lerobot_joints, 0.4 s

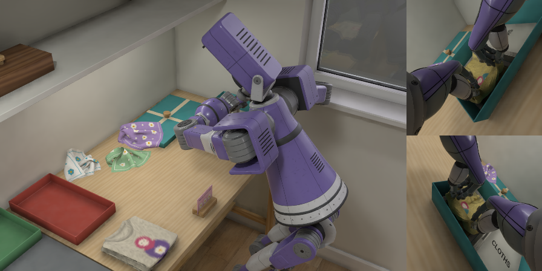R joints 6 65 14 118 70 -63 -9, 392 -357 76, -11 -6 -99, 88 46 -12, 0, tips 15 53 121, 21 63 125, 4 53 123, -12 55 121. L joints 93 -15 -91 80 38 -81 72, 400 -254 75, -11 5 -99, -90 42 12, 0, tips 17 -44 124, 23 -57 125, 5 -54 126, -13 -50 122. Torso joints 424. Base. Camera -514 1322 1281, 45 -70 -55, -85 -53 0
{"right_j1.pos": 5.6, "right_j2.pos": 65.4, "right_j3.pos": 13.6, "right_j4.pos": 117.7, "right_j5.pos": 70.1, "right_j6.pos": -63.2, "right_j7.pos": -9.1, "right_grip.pos": 0, "right_thumb_x.pos": 15.2, "right_thumb_y.pos": 52.6, "right_thumb_z.pos": 121.0, "right_index_x.pos": 21.4, "right_index_y.pos": 62.9, "right_index_z.pos": 125.2, "right_middle_x.pos": 4.4, "right_middle_y.pos": 52.5, "right_middle_z.pos": 122.9, "right_ring_x.pos": -12.4, "right_ring_y.pos": 54.9, "right_ring_z.pos": 121.3, "left_j1.pos": 92.9, "left_j2.pos": -15.3, "left_j3.pos": -91.2, "left_j4.pos": 80.2, "left_j5.pos": 38.1, "left_j6.pos": -81.5, "left_j7.pos": 72.4, "left_grip.pos": 0, "left_thumb_x.pos": 16.8, "left_thumb_y.pos": -43.8, "left_thumb_z.pos": 123.7, "left_index_x.pos": 23.2, "left_index_y.pos": -56.6, "left_index_z.pos": 125.1, "left_middle_x.pos": 4.7, "left_middle_y.pos": -53.7, "left_middle_z.pos": 125.7, "left_ring_x.pos": -12.7, "left_ring_y.pos": -49.6, "left_ring_z.pos": 121.8, "t1.pos": 423.7, "forward.pos": 0.0, "left.pos": 0.0, "turn_left.pos": 0.0}

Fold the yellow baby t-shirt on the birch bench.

{"right_j1.pos": 9.5, "right_j2.pos": 66.3, "right_j3.pos": 7.5, "right_j4.pos": 115.8, "right_j5.pos": 68.6, "right_j6.pos": -63.6, "right_j7.pos": -8.1, "right_grip.pos": 0, "right_thumb_x.pos": 18.6, "right_thumb_y.pos": 74.2, "right_thumb_z.pos": 108.3, "right_index_x.pos": 20.1, "right_index_y.pos": 44.2, "right_index_z.pos": 118.1, "right_middle_x.pos": 4.7, "right_middle_y.pos": 49.1, "right_middle_z.pos": 121.1, "right_ring_x.pos": -12.4, "right_ring_y.pos": 55.0, "right_ring_z.pos": 121.3, "left_j1.pos": 91.6, "left_j2.pos": -16.1, "left_j3.pos": -91.0, "left_j4.pos": 76.5, "left_j5.pos": 40.0, "left_j6.pos": -80.3, "left_j7.pos": 70.0, "left_grip.pos": 0, "left_thumb_x.pos": 19.0, "left_thumb_y.pos": -73.8, "left_thumb_z.pos": 107.5, "left_index_x.pos": 20.1, "left_index_y.pos": -39.5, "left_index_z.pos": 117.4, "left_middle_x.pos": 4.8, "left_middle_y.pos": -42.5, "left_middle_z.pos": 119.8, "left_ring_x.pos": -12.7, "left_ring_y.pos": -50.2, "left_ring_z.pos": 121.1, "t1.pos": 423.7, "forward.pos": 0.0, "left.pos": 0.0, "turn_left.pos": 0.0}
